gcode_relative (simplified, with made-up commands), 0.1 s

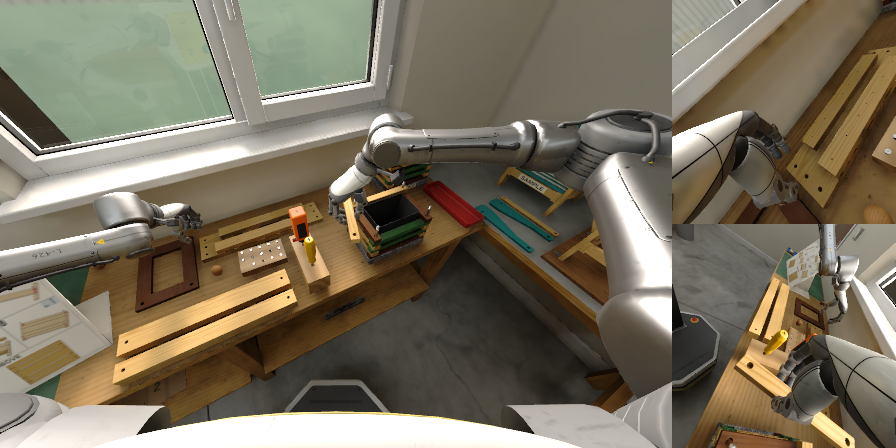R 556 -39 220, 4 -18 -98, -17 97 -18, 19, tips 16 33 134, 25 69 135, 6 68 135, -11 66 132. L 587 461 112, -1 -1 -100, -100 -4 1, 44, tips 14 -21 134, 25 -80 135, 6 -81 136, -11 -82 131. Base. Head 0 49. Camera 134 3 673, 66 0 -75, 0 -100 0

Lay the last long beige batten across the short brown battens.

T1 G91 G1 X3.6 Y-11.7 Z6.7 A0.3 B-0.3 C-6.7 S4.2
T2 G91 G1 X0.0 Y0.0 Z0.0 A0.0 B0.0 C0.0 S43.5
